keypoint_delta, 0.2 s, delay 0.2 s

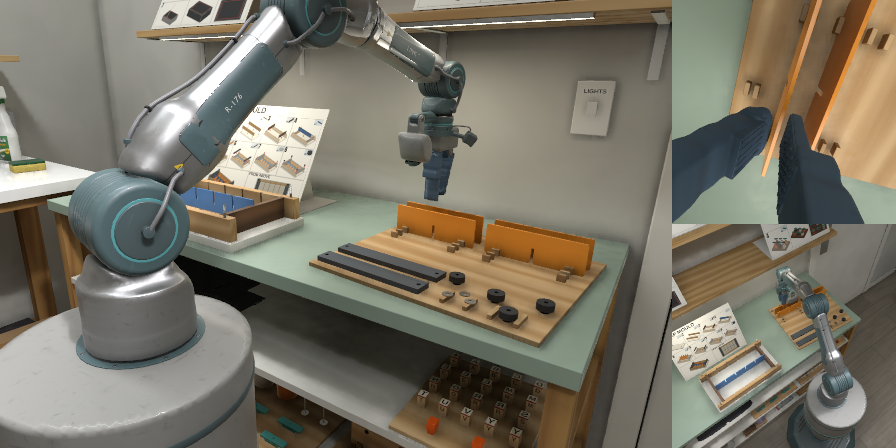R 221 260 1044, 0 100 0, -65 0 -76, 12. Base. Camera 359, 0 30 95, 100 -1 0

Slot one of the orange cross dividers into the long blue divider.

R498504501 B500500500
